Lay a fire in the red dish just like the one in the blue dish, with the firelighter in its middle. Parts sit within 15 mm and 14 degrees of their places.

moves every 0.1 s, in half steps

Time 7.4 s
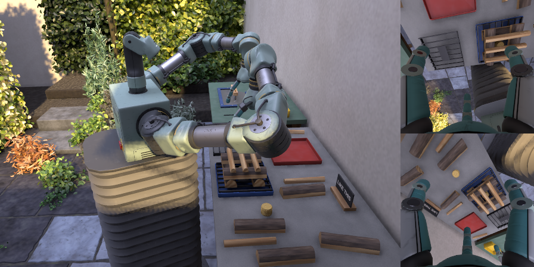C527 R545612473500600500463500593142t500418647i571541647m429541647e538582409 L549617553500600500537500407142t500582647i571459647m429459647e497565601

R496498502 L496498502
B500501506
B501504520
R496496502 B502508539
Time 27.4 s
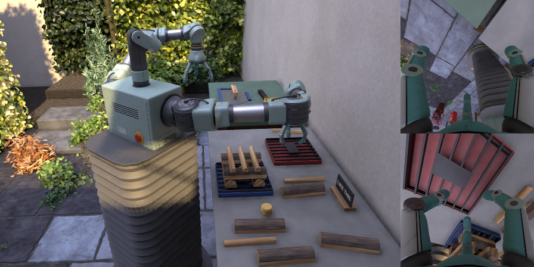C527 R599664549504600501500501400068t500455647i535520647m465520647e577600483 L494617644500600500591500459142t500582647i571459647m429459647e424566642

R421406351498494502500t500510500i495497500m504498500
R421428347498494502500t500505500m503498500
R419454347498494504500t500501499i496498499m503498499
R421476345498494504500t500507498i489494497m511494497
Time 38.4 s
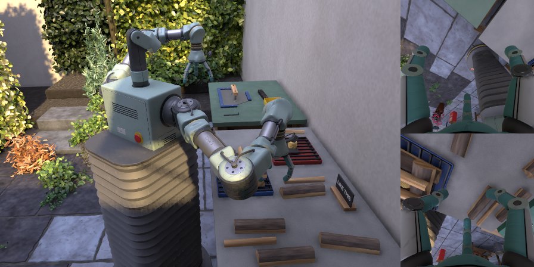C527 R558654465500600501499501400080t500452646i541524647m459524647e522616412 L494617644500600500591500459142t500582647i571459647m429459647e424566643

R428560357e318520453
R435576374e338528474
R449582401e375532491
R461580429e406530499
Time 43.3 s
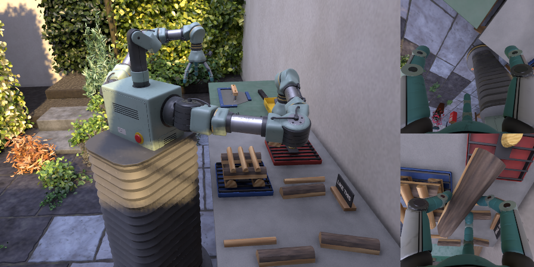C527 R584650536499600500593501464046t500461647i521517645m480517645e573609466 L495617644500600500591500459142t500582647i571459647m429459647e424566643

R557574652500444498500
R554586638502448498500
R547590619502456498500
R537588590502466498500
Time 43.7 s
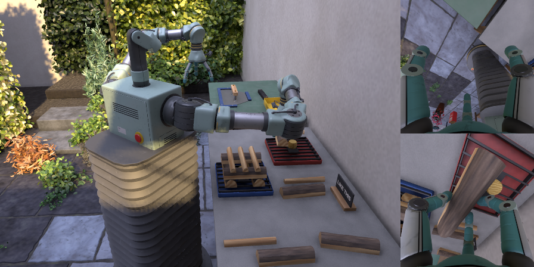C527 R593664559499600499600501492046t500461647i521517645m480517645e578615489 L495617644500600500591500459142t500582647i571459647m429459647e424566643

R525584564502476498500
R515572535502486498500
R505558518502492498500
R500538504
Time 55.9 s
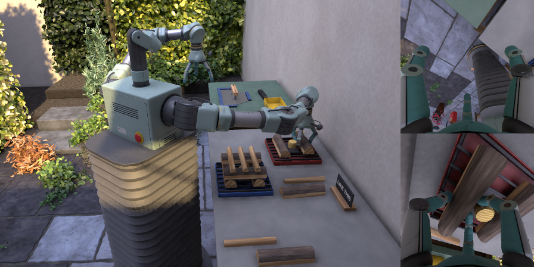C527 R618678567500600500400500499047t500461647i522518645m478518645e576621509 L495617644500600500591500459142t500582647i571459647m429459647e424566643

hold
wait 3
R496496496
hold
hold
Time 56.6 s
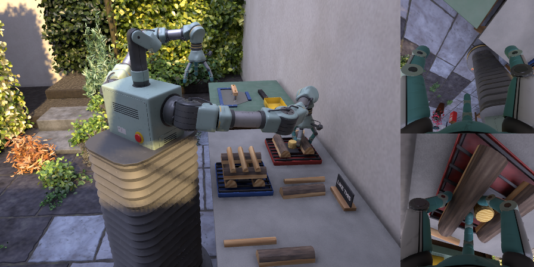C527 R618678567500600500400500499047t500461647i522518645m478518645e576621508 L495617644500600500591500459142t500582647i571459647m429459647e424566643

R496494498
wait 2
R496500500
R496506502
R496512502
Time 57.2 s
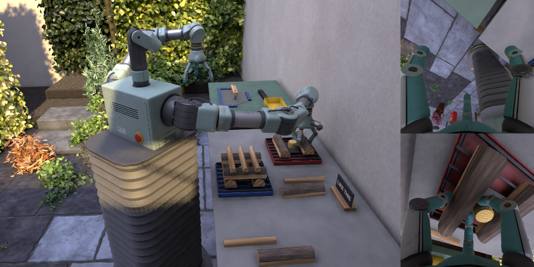C527 R618678567500600500400500499047t500461647i522518645m478518645e576621508 L494617644500600500591500459142t500582647i571459647m429459647e424566643

R496514504
R496510502500500500500
R496508500i494493497m505493497
Rt500509498i499496499m501496499
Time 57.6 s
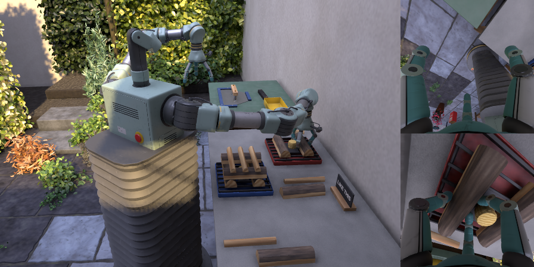C527 R618681567500600500400500499047t500461647i522518645m478518645e576622509 L495617644500600500591500459142t500582647i571459647m429459647e424566643

R496500498t500501499i509501501m491501501
Rt500495500i516505502m485505502
Rt500494500i517506502m483506502
Rt500494500i515504501m485504501
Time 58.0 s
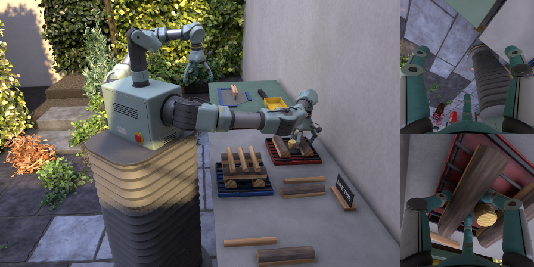C527 R618681567500600500400500499064t500457647i533521646m468521646e576622509 L494617644500600500591500459142t500582647i571459647m429459647e424566643

Rt500497500m488503500
Rt500499500i507501500m491502500
R496496500t500501500m492502500
R496486498i502500500
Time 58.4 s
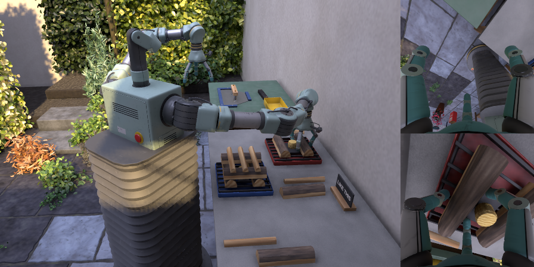C527 R618681567500600500400500499078t500455647i542523646m457523646e576622509 L494617644500600500591500459142t500582647i571459647m429459647e424566643

R496470494500502500500t500497500i504502500m495503500
R490442477500512500500t500497500i501501500m499501500
R483418453500526500500i499501500m502500500
R472402416500548500500m504499500
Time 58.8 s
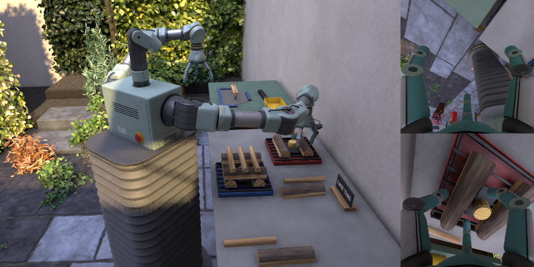C527 R617674564500600500400500504084t500452647i544524646m455525646e577619505 L495617644500600500591500459142t500582647i571459647m429459647e424566643

R463400382500566500500i498500500
R456414357500580500500
R451436343500586500500
R448468337500590500500
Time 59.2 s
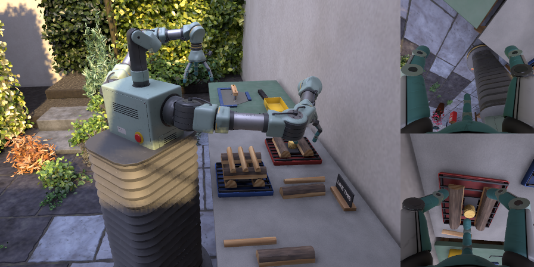C527 R611660543501600500410501544081t500452647i542524646m458524646e577614482 L494617644500600500591500459142t500582647i571459647m429459647e424566643

R448496335500592502500
R450526335500592502500
R450548339498590502500
R453562349498584500500
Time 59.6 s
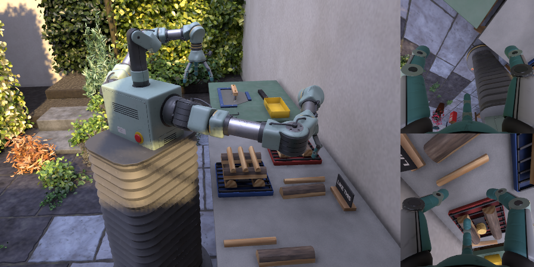C527 R603663516501600500444500583081t500452647i542524646m458524646e568612454 L495617644500600500591500459142t500582647i571459647m429459647e424566643

R456566365498578500500
R464560386500564500500
R470550412500552500500
R480534439502534500500
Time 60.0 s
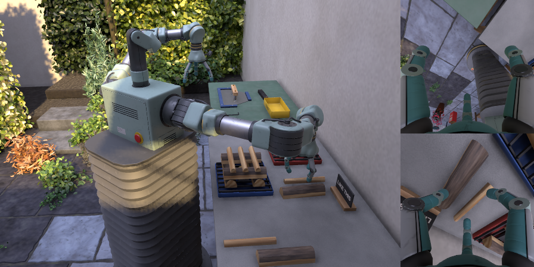C527 R597673496500600500481500598081t500452647i542524646m458524646e558601438 L494617644500600500591500459142t500582647i571459647m429459647e424566643

R487520465500522500500
R493508482
hold
hold
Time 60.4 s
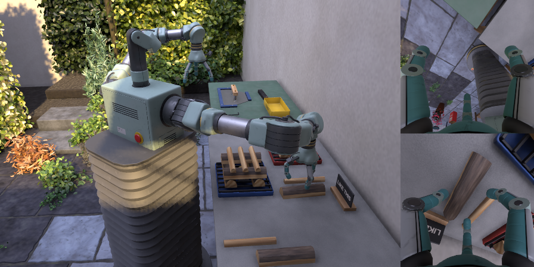C527 R596676491500600500490500600081t500452647i542524646m458524646e555599436 L495617644500600500591500459142t500582647i571459647m429459647e424566643

hold
hold
hold
R498498500
R498498502
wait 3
R500506498
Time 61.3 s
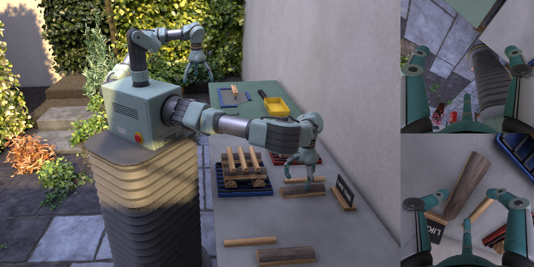C527 R596676491500600500490500600081t500452647i542524646m458524646e556599436 L495617644500600500591500459142t500582647i571459647m429459647e424566643

R500518498
R502536498
R502546500502500500500
R500550498
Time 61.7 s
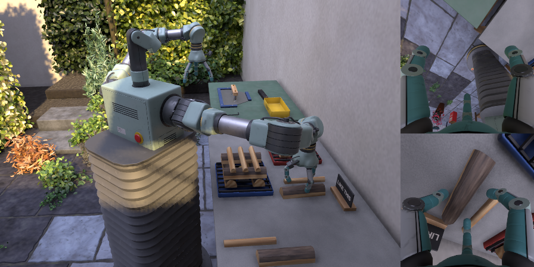C527 R596681491500600500490500600081t500452647i542524646m458524646e557600437 L494617644500600500591500459142t500582647i571459647m429459647e424566643

R498544498
R498532498
R498518500t500504500i496498500m504498500
Rt500512500i490494500m511494500
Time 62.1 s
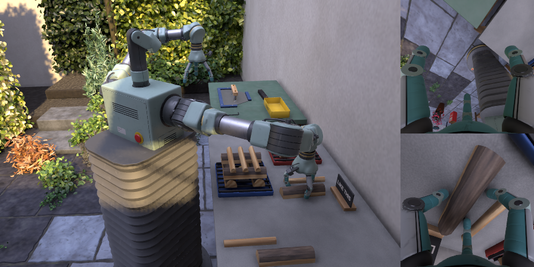C527 R597688491500600500490500600080t500453647i542524646m458524646e558602438 L495617644500600500591500459142t500582647i571459647m429459647e424566643

Rt500512500i490494500
Rt500512500i490494500m510494500
Rt500497500i490494500m510494500
Ri490494500m510493500
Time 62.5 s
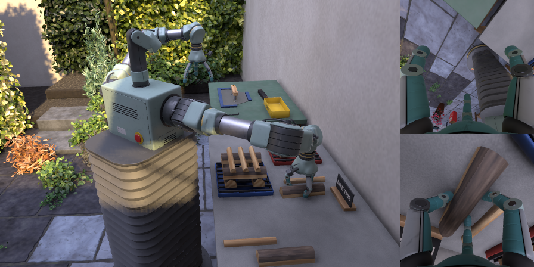C527 R597689491500600500490500600060t500462647i533520647m467520647e558602438 L494617644500600500591500459142t500582647i571459647m429459647e424566643

Ri490493500m510493500
Rt500509498i498498498m502498498
Rt500515497i495496496m505496496
Rt500519496i492494495m508494495
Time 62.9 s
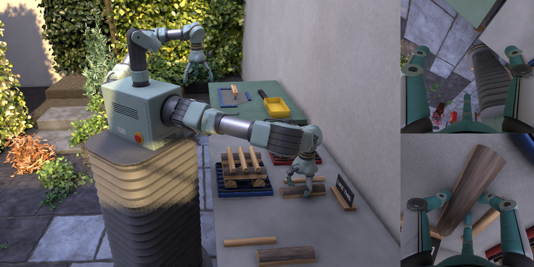C527 R597689491500600500490500600051t500459647i525517646m475517646e558602438 L494617644500600500591500459142t500582647i571459647m429459647e424566643

R496494500
R496484500
R496468504
R499440520
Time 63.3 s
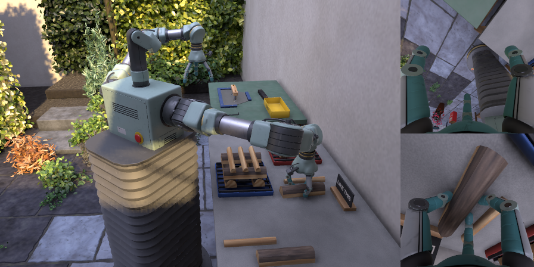C527 R597687491500600500490500600048t500461647i522518645m477518645e557602438 L495617644500600500591500459142t500582647i571459647m429459647e424566643

R503416546500502500500
R508396586
R510390618500504500500
R514388645500504500500
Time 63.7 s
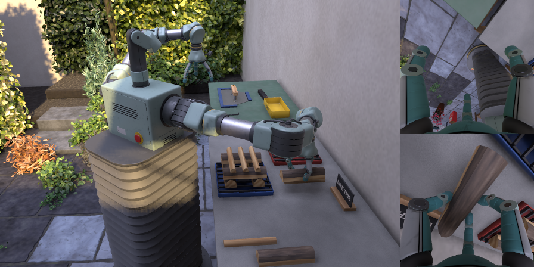C527 R598672502500600500491500600048t500461647i522518645m478518645e561605442 L494617644500600500591500459142t500582647i571459647m429459647e424566643

R515394659500506500500e578568643
R516410667e576546665
R514430669500506500500e564518670
R512458670500506500500e552492671
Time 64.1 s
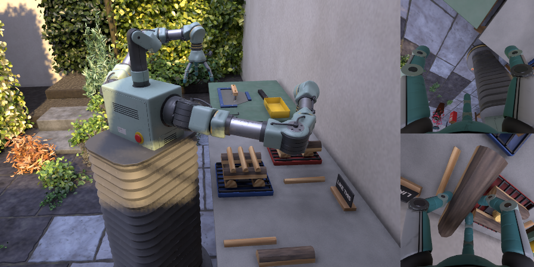C527 R602657529500600500494500600048t500461647i522518645m478518645e573614466 L495617644499600500591500459142t500582647i571459647m429459647e424566643

R514482667e538484668
R516510665500504500500e524486663
R516528661500504500500
R515544651500506498500
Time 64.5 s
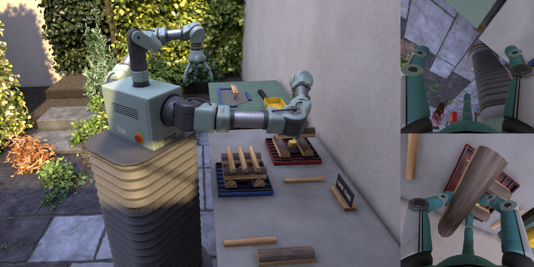C527 R604657557499600500496500600048t500461647i522518645m478518645e578612493 L494617644500600500591500459142t500582647i571459647m429459647e424566642

R514552637
R510550614
R506544588
R502530558502502500500e483506573
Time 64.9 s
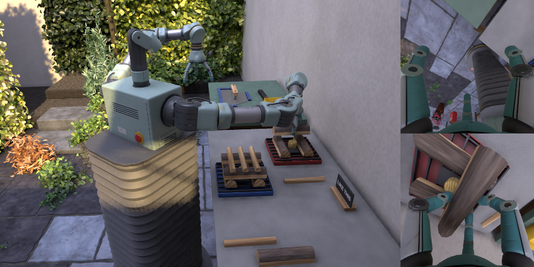C527 R607666578500600500498500600048t500461647i522518645m478518645e576615515 L495617644500600500591500459142t500582647i571459647m429459647e424566642

R500518534e487500547
Re494496529
R498500504
R498498500500500498500
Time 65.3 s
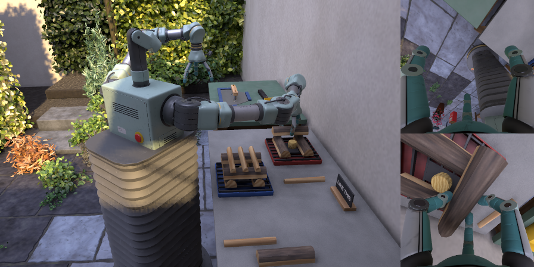C527 R607669583500600500499500600048t500461647i522518645m478518645e575615520 L494617644500600500591500459142t500582647i571459647m429459647e424566643

hold
hold
hold
R496500496
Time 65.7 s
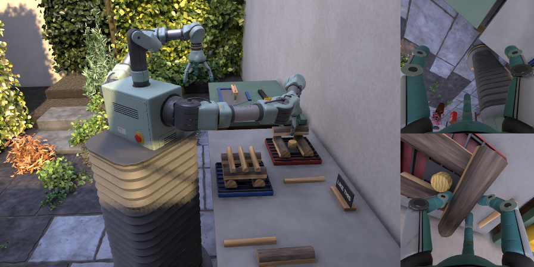C527 R607669583500600500499500600048t500461647i522518645m478518645e575615520 L494617644500600500591500459142t500582647i571459647m429459647e424566642

R496506494
R497512492
R498514494
R498512494
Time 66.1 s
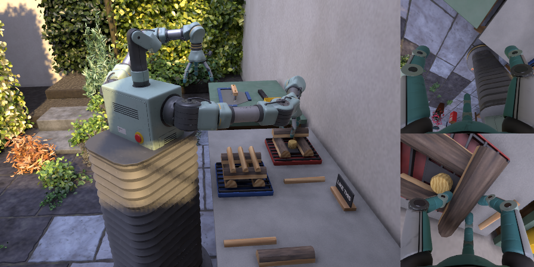C527 R607671582500600500499500600048t500461647i522518645m478518645e575617519 L494617644500600500591500459142t500582647i571459647m429459647e424566642

R496508496i495493497m506493497
R496502498t500509498i499496499m501496499
Rt500501499i509501501m491501501
Rt500495500i515505502m485505502
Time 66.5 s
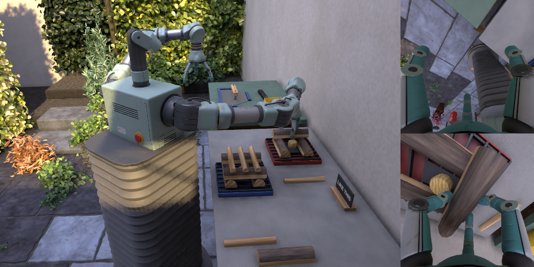C527 R607672582500600500499500600052t500460646i525519645m475519645e575617519 L494617644500600500591500459142t500582647i571459647m429459647e424566642

Rt500494500i516505502m484505502
Rt500494500i515504501m485504501
Rt500497500i506501500m494501500
Ri501500500m499500500
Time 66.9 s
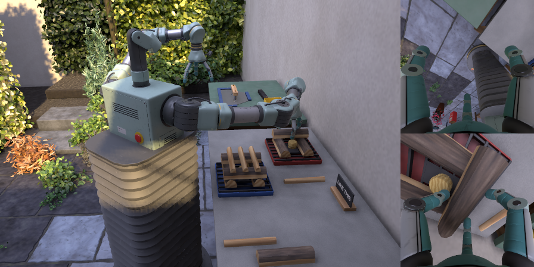C527 R607672582500600500499500600076t500455646i540523647m460523647e575617519 L494617644500600500591500459142t500582647i571459647m429459647e424566642

R496494498t500501500
R498482498
R496464494t500497500i502501500m498501500
R490436475
R482410447
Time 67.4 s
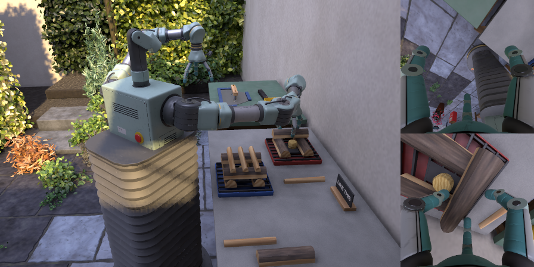C527 R607668581500600500499500600077t500453646i540523647m460523647e575615518 L495617644500600500591500459142t500582647i571459647m429459647e424566642

R471392408
R463382372
R455380345500498502500
R450380331
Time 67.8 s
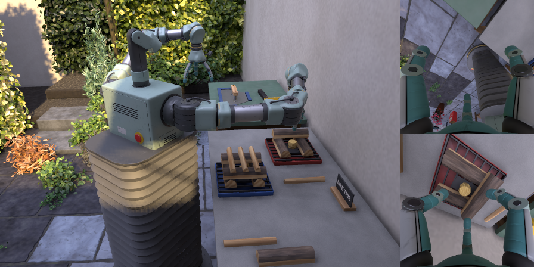C527 R603650563501600500499500600079t500452646i541524647m459524647e578606498 L494617644500600500591500459142t500582647i571459647m429459647e424566642

R447390325
R445408325498498502500
R447436325
R447464325
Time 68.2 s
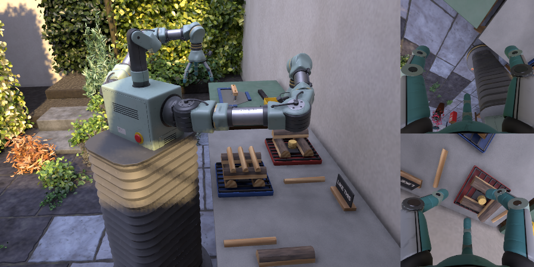C527 R596635538501600501498499600079t500452646i541524647m459524647e574599471 L494617644500600500591500459142t500582647i571459647m429459647e424566642

R447488323498498502500
R447506323
R447526323
R447546325500498500500
